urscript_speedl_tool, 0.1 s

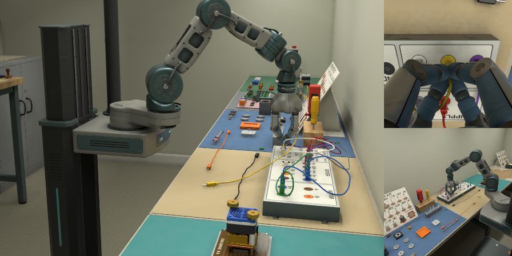R 312 434 1583, 1 100 0, 84 -1 54, 1, tips 0 -8 157, 11 0 158, 0 12 158, -9 0 158. Base. Camera 525, 0 24 97, 100 -1 0

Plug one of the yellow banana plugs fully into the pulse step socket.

speedl(in_tool([0.000, 0.002, 0.016, 0.00, 0.00, 0.00]), a=5)
rq_move(255)
set_thumb([0.000, 0.011, -0.010])
set_index([-0.022, 0.000, -0.011])
set_middle([0.000, -0.021, -0.012])
set_ring([0.021, 0.000, -0.020])
set_base([0.000, 0.000, 0.00])
